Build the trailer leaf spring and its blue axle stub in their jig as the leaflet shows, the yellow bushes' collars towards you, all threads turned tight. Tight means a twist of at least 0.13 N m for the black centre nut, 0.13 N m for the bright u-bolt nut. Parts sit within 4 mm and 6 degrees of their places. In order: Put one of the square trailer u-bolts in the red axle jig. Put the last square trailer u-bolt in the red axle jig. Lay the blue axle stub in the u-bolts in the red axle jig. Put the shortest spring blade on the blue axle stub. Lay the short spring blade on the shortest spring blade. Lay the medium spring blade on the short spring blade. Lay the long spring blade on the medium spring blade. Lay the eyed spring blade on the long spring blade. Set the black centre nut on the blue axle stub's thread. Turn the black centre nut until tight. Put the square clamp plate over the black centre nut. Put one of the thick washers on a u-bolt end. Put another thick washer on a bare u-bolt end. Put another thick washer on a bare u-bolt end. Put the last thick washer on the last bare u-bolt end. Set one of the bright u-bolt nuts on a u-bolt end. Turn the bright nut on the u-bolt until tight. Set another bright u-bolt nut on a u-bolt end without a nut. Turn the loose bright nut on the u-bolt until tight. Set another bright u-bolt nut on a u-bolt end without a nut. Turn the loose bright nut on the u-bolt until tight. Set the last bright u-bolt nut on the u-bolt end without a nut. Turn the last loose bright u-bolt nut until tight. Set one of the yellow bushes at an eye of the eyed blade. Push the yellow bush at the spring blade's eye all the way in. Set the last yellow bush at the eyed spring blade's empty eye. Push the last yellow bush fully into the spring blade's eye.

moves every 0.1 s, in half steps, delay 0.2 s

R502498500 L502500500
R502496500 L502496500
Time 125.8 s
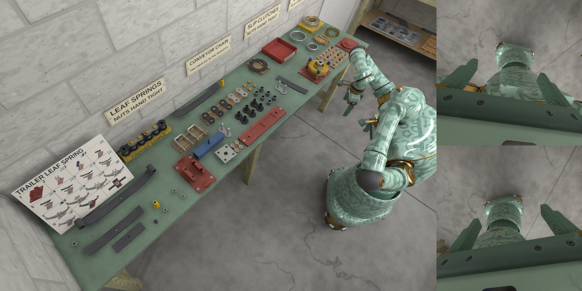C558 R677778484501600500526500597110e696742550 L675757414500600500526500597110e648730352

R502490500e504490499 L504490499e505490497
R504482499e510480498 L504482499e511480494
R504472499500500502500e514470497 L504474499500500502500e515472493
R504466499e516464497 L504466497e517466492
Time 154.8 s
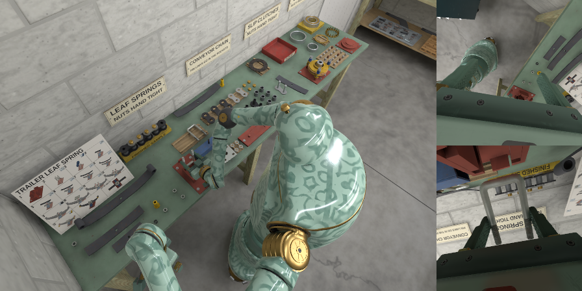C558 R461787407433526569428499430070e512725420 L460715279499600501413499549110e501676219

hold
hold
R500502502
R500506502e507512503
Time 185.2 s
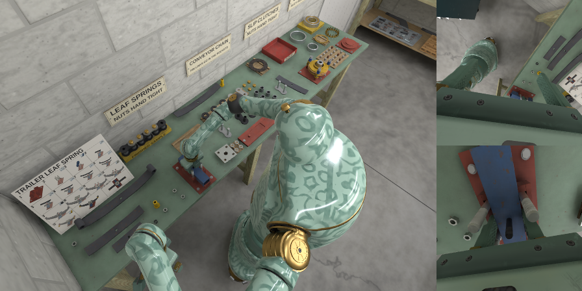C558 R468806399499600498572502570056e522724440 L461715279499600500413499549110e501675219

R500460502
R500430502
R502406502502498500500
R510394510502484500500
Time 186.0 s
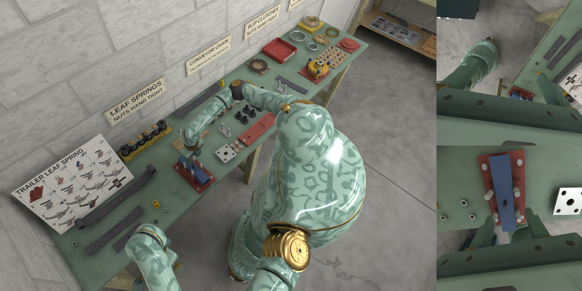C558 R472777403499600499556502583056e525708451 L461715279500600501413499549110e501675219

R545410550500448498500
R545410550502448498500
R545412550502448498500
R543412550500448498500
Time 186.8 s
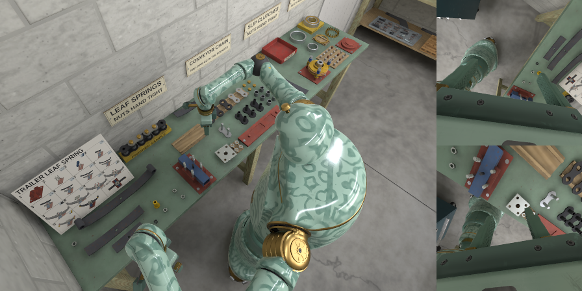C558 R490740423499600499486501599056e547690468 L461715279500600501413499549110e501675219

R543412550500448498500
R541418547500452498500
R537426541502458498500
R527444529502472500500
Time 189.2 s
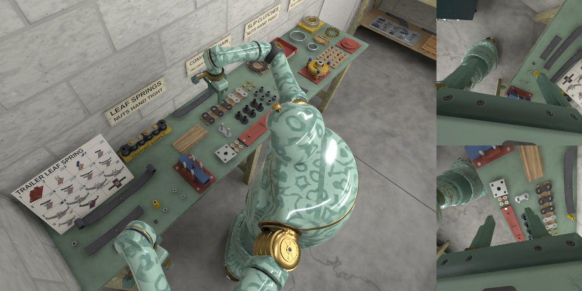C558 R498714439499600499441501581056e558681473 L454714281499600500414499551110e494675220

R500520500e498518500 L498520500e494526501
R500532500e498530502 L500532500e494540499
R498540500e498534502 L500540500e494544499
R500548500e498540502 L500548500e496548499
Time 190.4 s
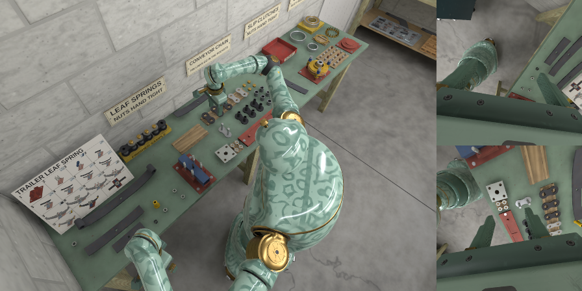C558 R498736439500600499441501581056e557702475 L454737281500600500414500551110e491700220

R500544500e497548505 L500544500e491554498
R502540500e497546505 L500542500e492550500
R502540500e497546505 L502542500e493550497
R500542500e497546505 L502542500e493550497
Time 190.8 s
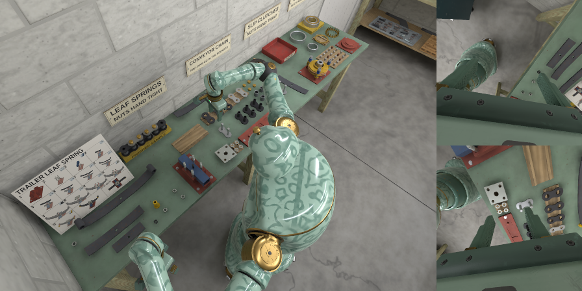C558 R498746439500600499441501581056e556712476 L454747281500600500414500551110e490711219

R500542500e497544505 L502542500e493550497
R502538500e497544505 L500540500e492546500
R502536500e497542505 L502536500e492544500
R502536500e497542505 L502534500e494544499
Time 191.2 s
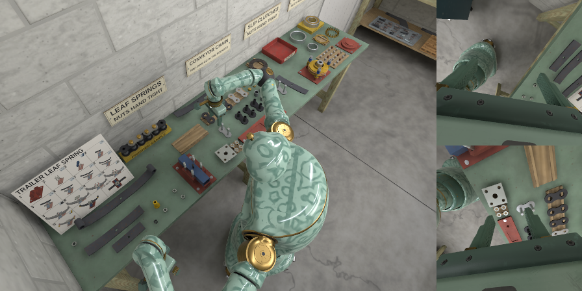C558 R498755439500600499441501581056e555721477 L454756281500600500414500551110e488721219

R502530500e497538505 L502530500e491542498
R502520500500500502500e496534503 L502520500500500502500e492538500
R502508500 Le494524501
L502500500
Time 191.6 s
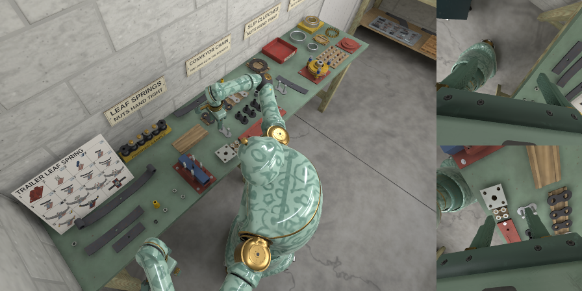C558 R498761439500600499441501581056e555729478 L454762281500600501414500551110e487730219

L504498499
hold
hold
L488510509500500500460
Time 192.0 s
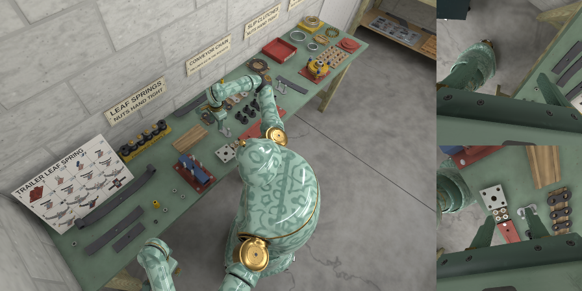C558 R498761439499600499441500581056e555730478 L454762280499600501414499551110e487731219

L473518516500500500460
L451532529500504500462
L435542540500508500500
L424548547498510500500
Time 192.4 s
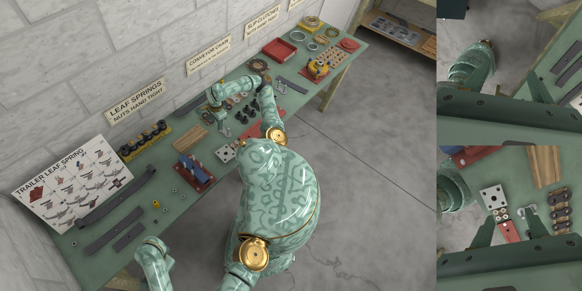C558 R498761439499600499441500581056e555730478 L449765284500600501414499552070e482732221

L422550547498510502500
L422550545500510502500
L422550545500510502500
L420548546500512502500
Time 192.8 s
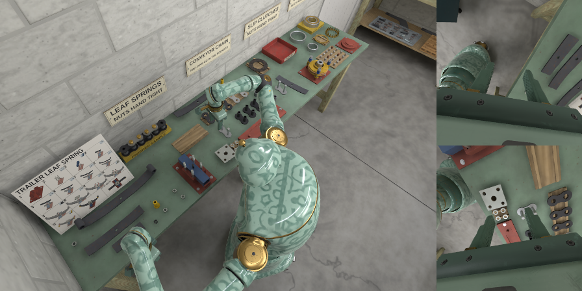C558 R498761439499600499441500581056e555730478 L433775294500600500418500557055e471734232

L420548548500512502500
L422548547500510502500
L422550547500510502500
L422550545500512502500
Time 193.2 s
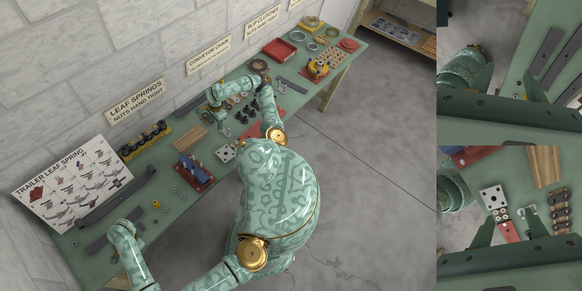C558 R498761439499600499441500581056e555730478 L416786304501600500423500563055e461737245

L424552545500512502500
L435554538501510504500
L447554532499508504500
L465542520498506502500
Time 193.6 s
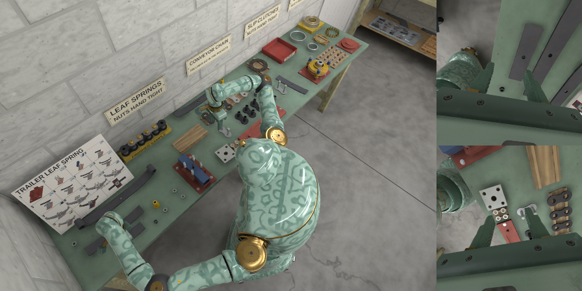C558 R498761439499600499441500581056e555730478 L401797313501600501428500569055e454742262

L480528510
L491514504
hold
hold
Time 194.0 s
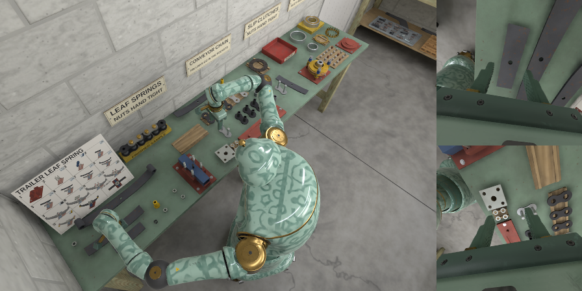C558 R498761439499600499441501581056e555730478 L396804316501600500430500571055e453745270

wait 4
L500498500
hold
hold
L502498500
L502502500
L505518503502500502500
L508538509
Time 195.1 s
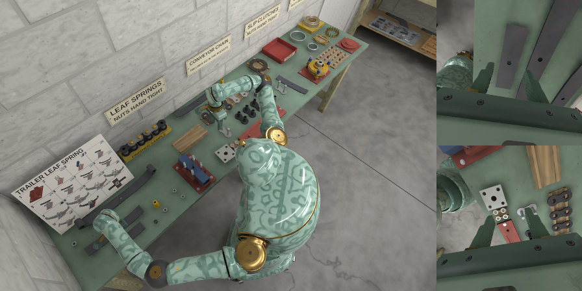C558 R498761439499600499441501581056e555730478 L396804316500600500430500571055e453745269

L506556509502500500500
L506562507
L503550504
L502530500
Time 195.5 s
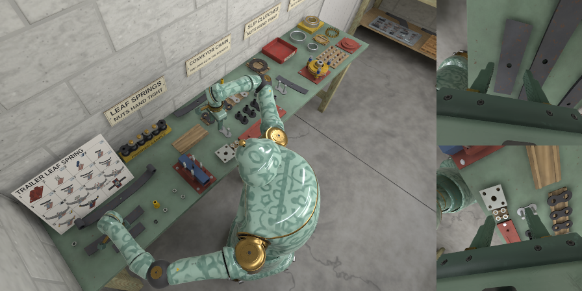C558 R498761439499600499441501581056e555730478 L397814318500600501430499571055e453751270

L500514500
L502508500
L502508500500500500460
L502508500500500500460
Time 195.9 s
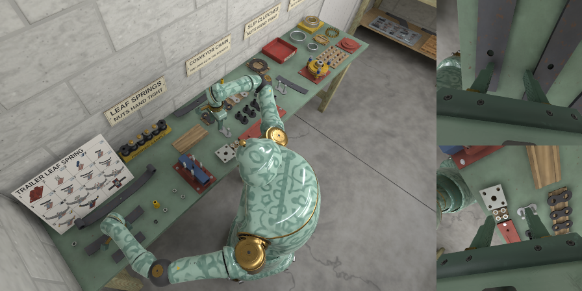C558 R498761439499600499441501581056e555730478 L397818318500600501429499571054e453752271

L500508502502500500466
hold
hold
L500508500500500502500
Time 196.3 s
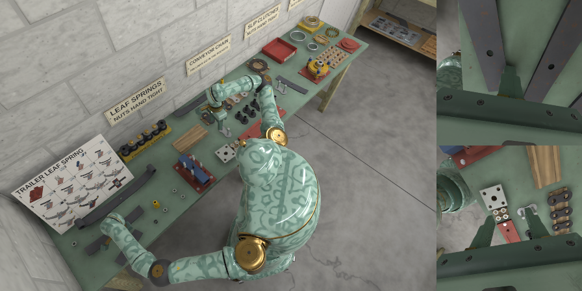C558 R498761439499600499441501581056e555730478 L397818318500600502429499571000e454753271

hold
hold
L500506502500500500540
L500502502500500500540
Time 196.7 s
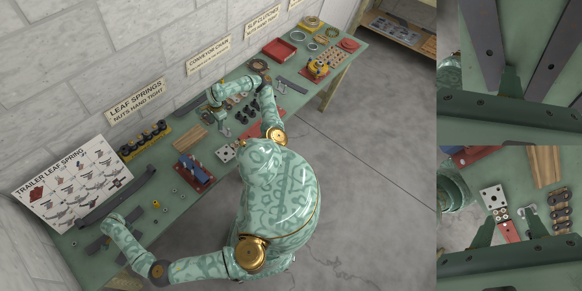C558 R498761439499600499441500581056e555730478 L397818318500600502429499571000e454753271

L502490500500500500539
L500472498
L500452498
L500444500500500500500
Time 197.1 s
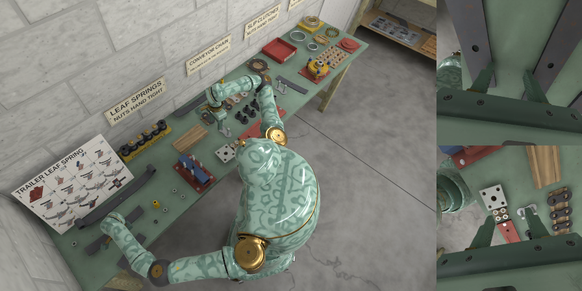C558 R498761439499600499441501581056e555730478 L397815318500600502429499571054e453751270

L502450500
L502464502
L500480500
L500492500
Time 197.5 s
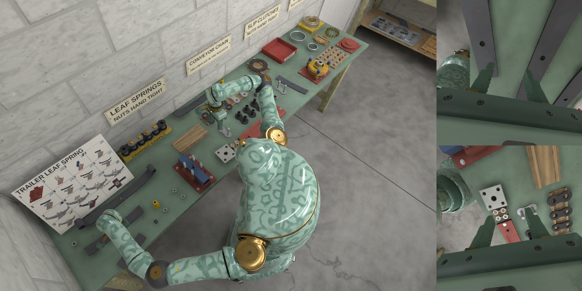C558 R498761439499600499441501581056e555730478 L397805318500600502429499571054e453746269

hold
hold
L507492486500498500500e503504485
L514486470500494500500
L518490457500482500500
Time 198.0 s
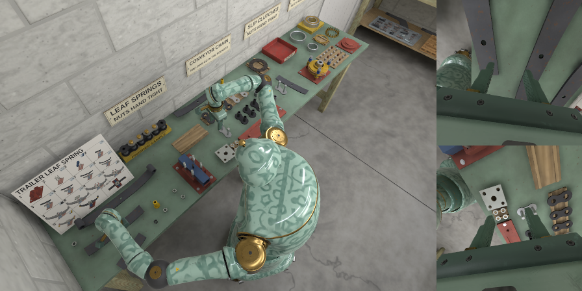C558 R498761439499600499441501581056e555730478 L397805318500600501429499571054e453746268

L519496455500472498500
L520500457498466498500
L518500459498468500500
L515502466500478500500
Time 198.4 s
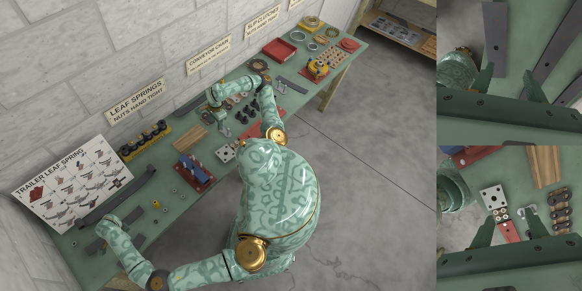C558 R498761439499600499441501581056e555730478 L401803310500600501420499560054e456746259

L511504473
L507502486
L503500495500498500500
hold
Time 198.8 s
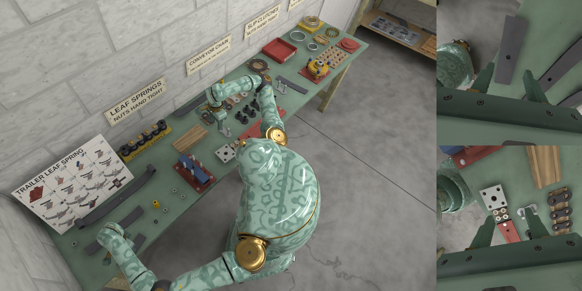C558 R498761439499600499441501581056e555730478 L403803303500600501413500549054e458746253

hold
L500520500
L500542498
L500560498
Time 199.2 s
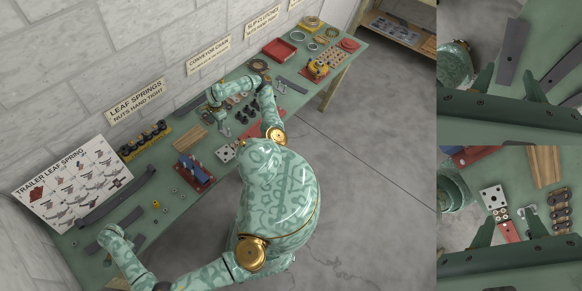C558 R498761439499600499441501581056e555730478 L403804303500600501412499548054e458747253

L500562498500502500500
L502550500
L502532500
hold
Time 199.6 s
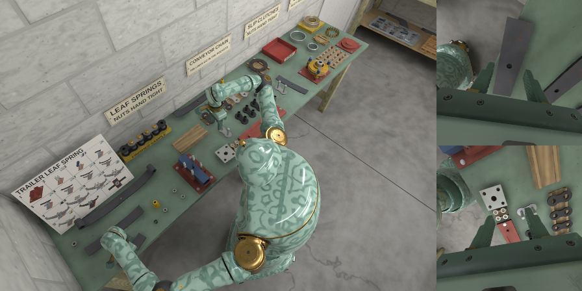C558 R498761439499600499441501581056e555730478 L403816303501600501412500548054e458753255

L500502500
hold
L500498500500500500460
L500500500500500500460
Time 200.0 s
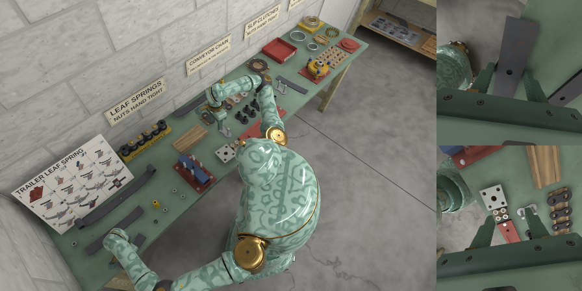C558 R498761439499600499441501581056e555730478 L403819303500600501412500548054e458754255

L502500500500500500460
L502500500500500500490
L502500500500500500490
L500500500500500500490
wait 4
